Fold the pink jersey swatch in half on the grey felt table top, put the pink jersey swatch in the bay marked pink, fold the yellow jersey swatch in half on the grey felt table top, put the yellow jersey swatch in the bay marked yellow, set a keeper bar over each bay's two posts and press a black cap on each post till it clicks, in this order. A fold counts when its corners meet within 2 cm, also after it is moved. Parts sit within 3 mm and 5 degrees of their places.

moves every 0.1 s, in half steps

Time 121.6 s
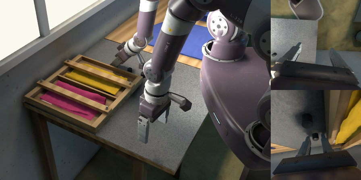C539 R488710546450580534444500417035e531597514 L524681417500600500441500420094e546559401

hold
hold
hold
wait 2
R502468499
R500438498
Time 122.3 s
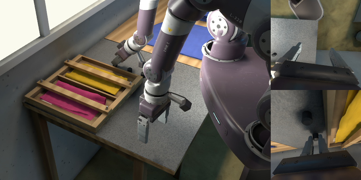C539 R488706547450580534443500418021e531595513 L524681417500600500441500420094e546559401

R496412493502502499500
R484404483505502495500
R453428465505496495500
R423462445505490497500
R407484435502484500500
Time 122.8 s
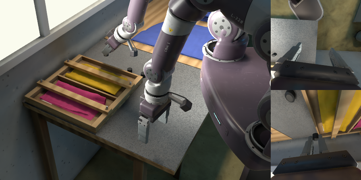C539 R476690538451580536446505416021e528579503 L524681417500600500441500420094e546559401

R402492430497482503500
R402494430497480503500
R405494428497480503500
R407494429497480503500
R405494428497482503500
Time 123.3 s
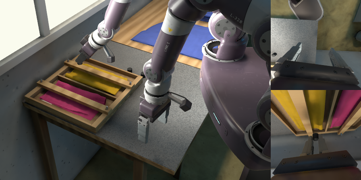C539 R450690520445580525461502408021e517583492 L524681417500600500441500420094e546559401

R405494428497482503500
R407496429498482501500
R408494431500482502500
R411496436500484502500
R422500451500488502500e475552475 Le500500502
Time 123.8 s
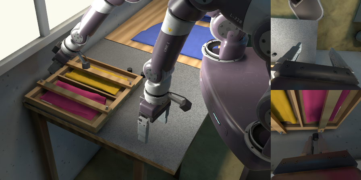C539 R426689503442580515476500403021e508592483 L524681417500600500441500420094e546559401

R438508470500492502500
R453512490
R464514503
R482510506
hold
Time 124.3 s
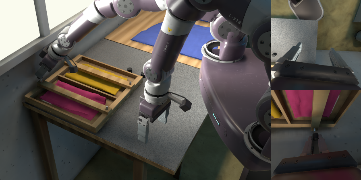C539 R416693501441579513478500402021e504603481 L524681417500600500440500420094e546559401

hold
hold
hold
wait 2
R504498499
R507500498
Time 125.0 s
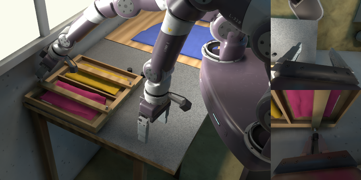C539 R416693501441579513478500402021e504603482 L524681417500600500441500420094e546559401

R507502498
R505504497
R503506497
R502506499
R502504499
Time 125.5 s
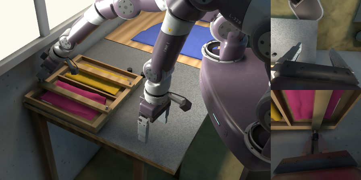C539 R417695501441579513478500402021e504605482 L524681417500600500441500420094e546559401

R502504499
R502504499
R502504499
hold
R504502499
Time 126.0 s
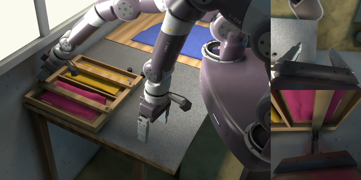C539 R417697501440579513478500402021e504606482 L524681417500600500441500420094e546559401

hold
hold
hold
R504502499
R504506499
R504510499
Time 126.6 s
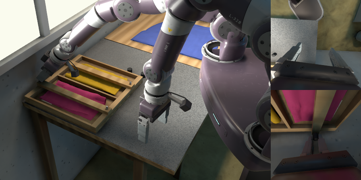C539 R417698501440579513478500402021e504607482 L524681417500600500441500420094e546559401

R504510499
R504510499
R504514499
R504518499
R504524499
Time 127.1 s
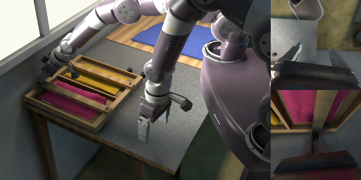C539 R417699501439578514478500402021e504609482 L524681417500600500440500420094e546559401

R504528499
R507532498
R507538498
hold
R498502501500500500500
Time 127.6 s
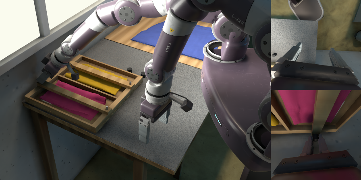C539 R416700501438577514478500402021e504611482 L525681417500600500441500420094e546559401

hold
hold
hold
hold
L500500500
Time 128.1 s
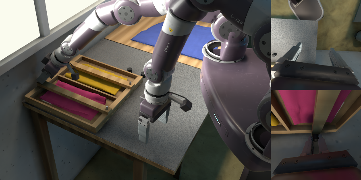C539 R416700501438577514478500402021e504610482 L524681417500600500441500420094e546559401

R500498500500500500500
hold
hold
hold
hold
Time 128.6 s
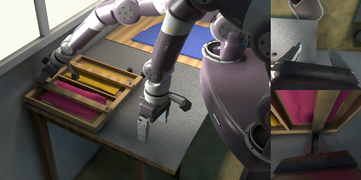C539 R416700501438577514478500402021e504609482 L524681417500600500441500420094e546559401

R502498499
hold
hold
hold
R500498500500500500510
R498498500
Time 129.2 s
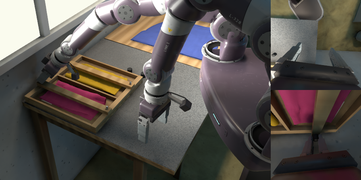C539 R416700501438577514478500403028e504609482 L524681417500600500441500420094e546559401

R498498501
hold
R500492500500500500506
R502478499
R504468499
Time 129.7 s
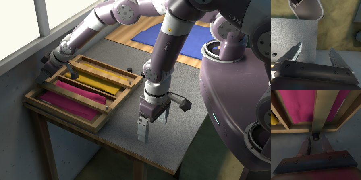C539 R416698501438578514478500403037e504608482 L524681417500600500441500420094e546559401

R510470501500502502500
R515476504498506501500
R521484505496508501500
R523492506496508501500
R525496506494510500500
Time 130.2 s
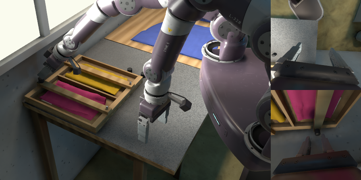C539 R419693502438577515473497404037e506601482 L524681417500600500441500420094e546559401

R527498507494510500500e500480506 Le499500498
R527496507494510500500e500478506 Le500502498
R529498507494510500500e506484508
R529498509494510500500e509488506
R529498509494512500500e506486508 Le498500500
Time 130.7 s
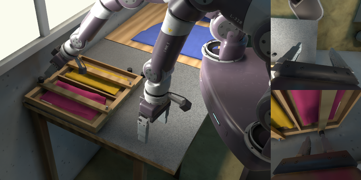C539 R426693505440578517464492407037e507596484 L524681417500600500441500420094e546559401

R529498507494512500500
R529498507494510500500
R529498507494510500500
R529498507494512500500
R529498509494512500500
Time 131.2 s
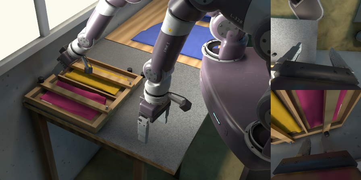C539 R433693507441579518454486412037e509592485 L524681417500600500441500420094e546559401

R529498509494512499500
R529498507494512499500
R529498507492512498500
R529498507492512500500
R529498507494512500500
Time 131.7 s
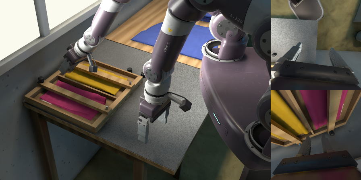C539 R441694510444580519445481419037e511589487 L524681417500600500441500420094e546559401

R529498507494512499500
R529498507494512499500
R529498507494512499500
R529498507494512499500
R529498509494512500500
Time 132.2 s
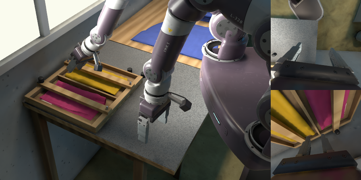C539 R448694512447582521436477427037e514586488 L524681417500600500441500420094e546559401

R529498509494512500500
R529498507494512499500
R530498506494512499500
R529498507492514498500
R525500506494512499500
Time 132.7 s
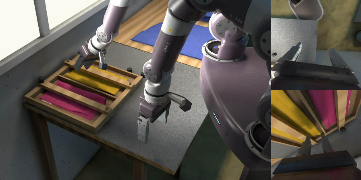C539 R455694515450584522428473436037e516584490 L524681417500600500441500420094e546559401

R516500502
R506498500
hold
hold
R514496503496506499500
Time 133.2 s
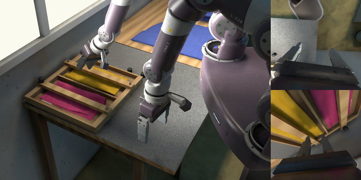C539 R457694515451584522426473439037e517583490 L524681417500600500441500420094e546559401

R525498506494512499500
R529498507494514499500
R529498507494514499500
R529498507492514498500
R531500506493514496500
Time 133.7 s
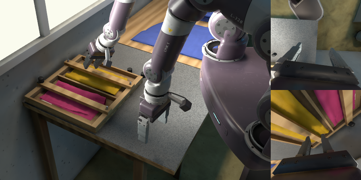C539 R464694518456587522418471451037e519581492 L524681417500600500441500420094e546559401

R531500508495514497500
R529498507494514499500
R529498507494514499500
R529498507494514499500
R529498507494516499500
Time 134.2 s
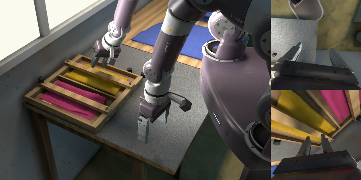C539 R471694520460589523412470464037e521579494 L524681417500600500441500420094e546559401

R531498508495516497500
R531498508493516496500
R529498507495516497500
R531498508499516496500
R531498510502520492500
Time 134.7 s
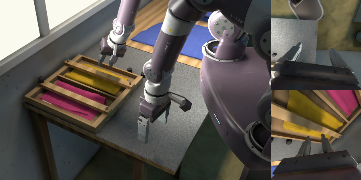C539 R479694523467591525406472479037e522577495 L524681417500600500441500420094e546559401

R532500510507522489500
R532500510509522488500
R534498511511524488500
R534498511511524488500
R534498511511524488500
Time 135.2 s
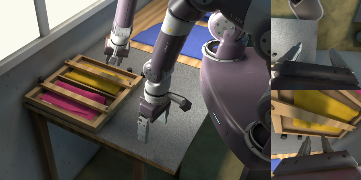C539 R487694526483591538401483497037e517575495 L524681417500600500441500420094e546559401

R532498510511524488500
R533500508511522488500
R533502508511522488500
R533504508514520487500
R532506510516516487500
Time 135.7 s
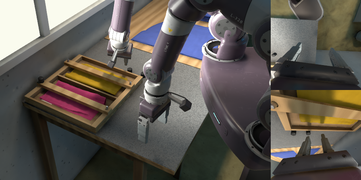C539 R495695529502587550401494515037e513577493 L524681417500600500441500420094e546559401

R539520516520512487500
R545534524520510485500
R538534530515506489500
R523526531
R512512519
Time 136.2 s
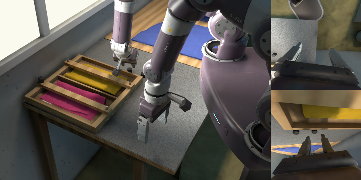C539 R504703537512580559402500521037e510588496 L524681417500600500441500420094e546559401

R505502505500500500500
hold
hold
R500496498
hold
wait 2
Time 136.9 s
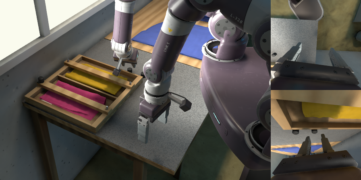C539 R504703537513580559402500521037e511588496 L524681417500600500441500420094e546559401

R504514501
R506530501
R504536501
R502528500
R502516499
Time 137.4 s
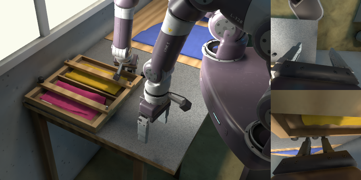C539 R504710537513580559402500521037e509595497 L524681417500600500441500420094e546559401

hold
R503502497500500500464
hold
hold
hold
